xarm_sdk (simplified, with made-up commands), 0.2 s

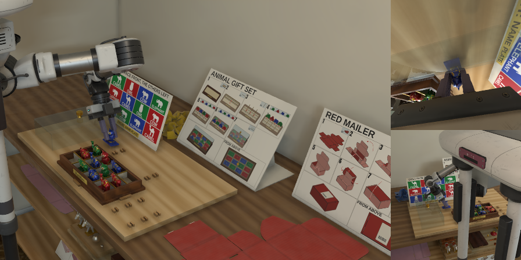R 626 -29 51, -11 -46 -88, 97 -23 0, 23. Base. Camera -499 -1272 913, 71 55 -44, 63 -77 5
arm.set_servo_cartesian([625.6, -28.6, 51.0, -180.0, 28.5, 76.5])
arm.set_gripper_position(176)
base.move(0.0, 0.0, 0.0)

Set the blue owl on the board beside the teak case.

arm.set_servo_cartesian([625.6, -28.6, 46.7, -180.0, 28.5, 76.5])
arm.set_gripper_position(0)
